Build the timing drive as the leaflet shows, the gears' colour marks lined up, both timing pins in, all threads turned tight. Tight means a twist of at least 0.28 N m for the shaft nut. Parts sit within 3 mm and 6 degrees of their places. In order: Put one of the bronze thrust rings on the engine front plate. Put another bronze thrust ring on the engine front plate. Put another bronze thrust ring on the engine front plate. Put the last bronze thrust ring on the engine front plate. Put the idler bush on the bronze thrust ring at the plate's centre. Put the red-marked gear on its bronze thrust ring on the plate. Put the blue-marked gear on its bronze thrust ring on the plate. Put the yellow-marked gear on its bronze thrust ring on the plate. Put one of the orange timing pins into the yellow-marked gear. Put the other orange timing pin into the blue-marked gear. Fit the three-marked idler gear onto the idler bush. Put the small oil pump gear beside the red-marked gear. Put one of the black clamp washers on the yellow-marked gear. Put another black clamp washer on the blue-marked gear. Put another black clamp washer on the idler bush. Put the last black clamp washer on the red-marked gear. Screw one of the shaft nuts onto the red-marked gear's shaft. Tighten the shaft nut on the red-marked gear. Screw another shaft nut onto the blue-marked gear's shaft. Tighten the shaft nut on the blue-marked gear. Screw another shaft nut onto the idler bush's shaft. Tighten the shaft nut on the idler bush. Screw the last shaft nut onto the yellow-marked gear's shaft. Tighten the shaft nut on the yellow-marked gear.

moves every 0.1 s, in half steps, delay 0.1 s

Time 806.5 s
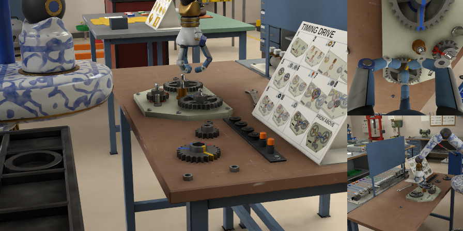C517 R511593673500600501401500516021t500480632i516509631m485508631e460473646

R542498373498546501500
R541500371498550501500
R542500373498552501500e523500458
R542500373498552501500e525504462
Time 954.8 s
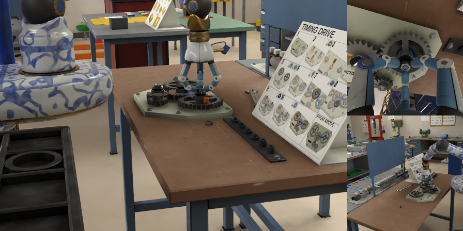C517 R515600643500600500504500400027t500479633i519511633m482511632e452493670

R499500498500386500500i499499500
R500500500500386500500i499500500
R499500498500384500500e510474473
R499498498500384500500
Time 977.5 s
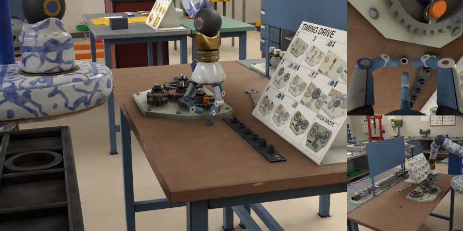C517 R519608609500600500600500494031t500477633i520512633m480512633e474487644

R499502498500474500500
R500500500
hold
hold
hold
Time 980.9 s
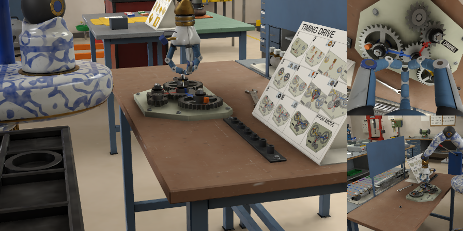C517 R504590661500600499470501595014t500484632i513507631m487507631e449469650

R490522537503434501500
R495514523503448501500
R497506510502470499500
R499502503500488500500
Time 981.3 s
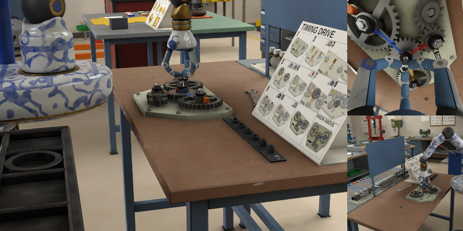C517 R502595668500600500432500573014t500484632i513507631m487507631e451471651

hold
hold
hold
hold
hold
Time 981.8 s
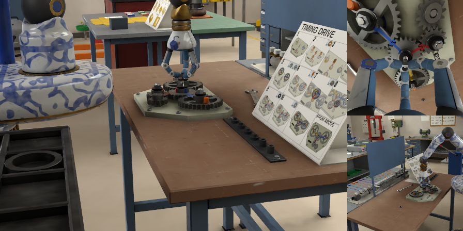C517 R502595668500600500430500571014t500484632i513507631m487507631e452471651

R499502498500492500500
R499504498502476499500
R499508498502464499500
R499508498500460500500
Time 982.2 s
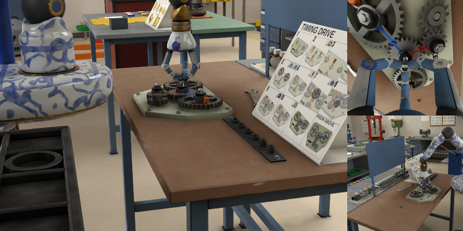C517 R502595668500600500422500563014t500484632i513507631m487507631e453471650

R499510498500462500500
R499510498500462500500
R500510500500464500500
R500508500500468500500
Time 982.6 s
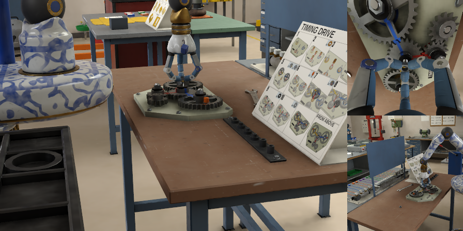C517 R502598668500600500408500539014t500484632i513507631m487507631e455471648

R500506500500478500500
R500506500i493495495
R500506500
R500506500
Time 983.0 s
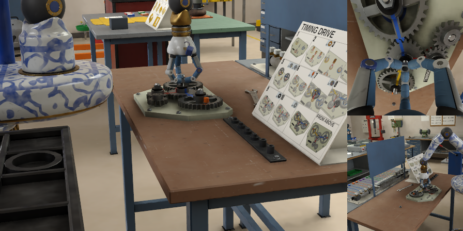C517 R502599668500600500404500526014t500484632i513507631m487507631e457472647

R502506499e496504508
R502504499
R502506499
R502508499
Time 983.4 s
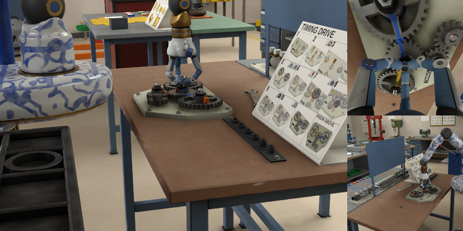C517 R502600668500600500404500527014t500485632i513507631m487508632e457473648

R500500500
R502498499
hold
hold
hold
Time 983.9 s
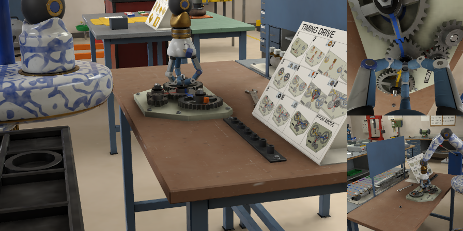C517 R502600668500600500404500527014t500485631i513507631m487508632e457473648

hold
R502500499500502500500
R502500499500514500500
R502500499500532500500i493495496m507494495
R502502499500566500500
R502502499500596500500
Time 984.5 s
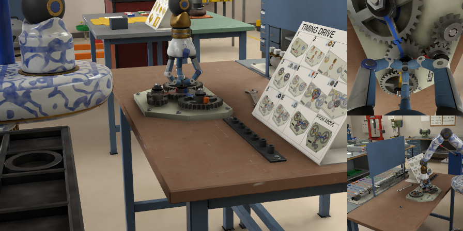C517 R502600668500600500409500542014t500485631i513507632m487508632e457473649

R504502499500612500500e476510534
R504500499500616500500
R502500499500614500500
R502500499500614500500
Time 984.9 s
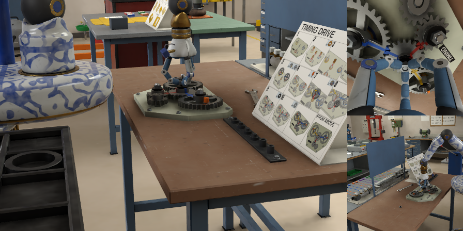C517 R502600668500600500466500594014t500485631i514507632m488508632e453475655

R502500499500616500500e475518536
R502500499500616500500
R502500499500616500500t500504497i491497495
R502500499500614500500e476522534
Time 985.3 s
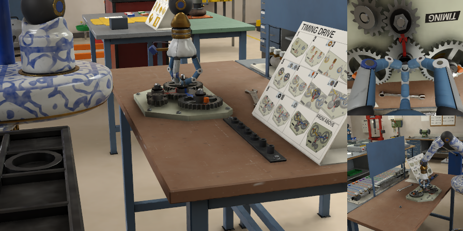C517 R502601668500600500546500589014t500484632i514506632m488507632e448478661

R502500499500614500500
R502500499499614498500
R500500500500614500500e477524531
R500500500500614500500
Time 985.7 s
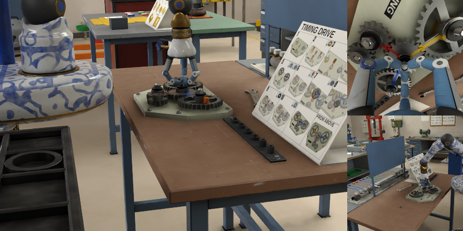C517 R502601668500600500597500526014t500484632i513506632m487506631e443482668

R500500500500614500500
R500500500500614500500e479526524
R500500500500612500500
R501500502500614500500e479530524
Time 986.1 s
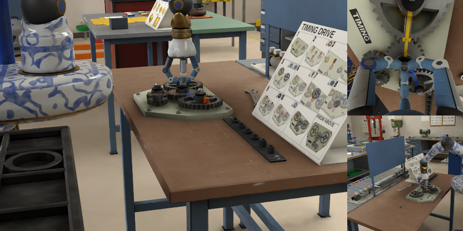C517 R502601668500600500584500446014t500484632i512507631m487506632e439488673

R501500502500614500500i494497496m508496495
R501498502500614500500
R501500502500614500500e484528521
R501500502499612498500
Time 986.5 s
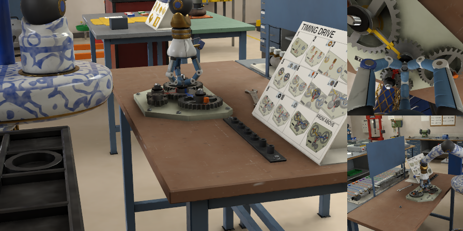C517 R502601668499600500517500401014t500484631i512507631m486507632e435493678

R501500502499612498500
R503500501500608500500t500503498i495497497m506496496e488526515
R503498501500582500500t500501500i498499499m502498499
R503498501500548500500t500499500i501500500m499500500
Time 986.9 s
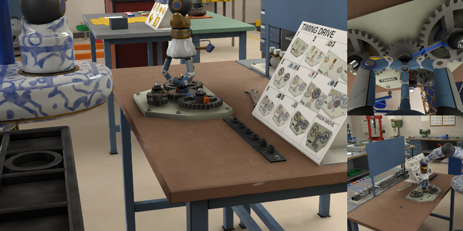C517 R502601668500600500443500418015t500484631i513507632m487508632e432499681

R503500501500506500500t500498500i501500500m499500500
R501500502500470500500t500497499i501501499m499500499
R500500500500430500500t500497500i502501499m498500499e506484492
R500498500500400500500t500497500i502501499m497501499
